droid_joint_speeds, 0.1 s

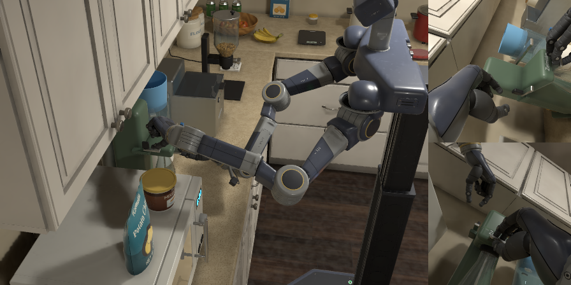R joints -19 60 -115 37 -48 -85 141, 638 137 1169, 98 19 -9, 9 3 100, 4, tips 16 40 123, 21 59 125, 4 59 124, -13 59 122, -28 58 109. L joints 47 74 -65 62 111 -48 -84, 703 236 1273, 66 -16 -73, -26 87 -42, 13, tips 15 -26 124, 15 -66 125, 6 -43 75, -10 -40 66, -21 -39 60. Torso joints 781. Camera 273 1506 2177, 15 -81 -57, -98 -18 -1

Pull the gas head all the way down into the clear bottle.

[0.27, 0.03, -0.09, 0.64, -0.07, -0.30, -0.29, 0.93, 0.000, 0.000, 0.000, 0.000, 0.000, 0.000, 0.000, 0.000, 0.000, 0.000, 0.000, 0.000, 0.000, 0.000, 0.000, -0.20, 0.02, -0.19, -0.04, 0.02, 0.28, 0.07, 0.86, 0.000, 0.000, 0.000, 0.000, 0.000, 0.000, 0.000, 0.000, 0.000, 0.000, 0.000, 0.000, 0.000, 0.000, 0.000, 0.003]
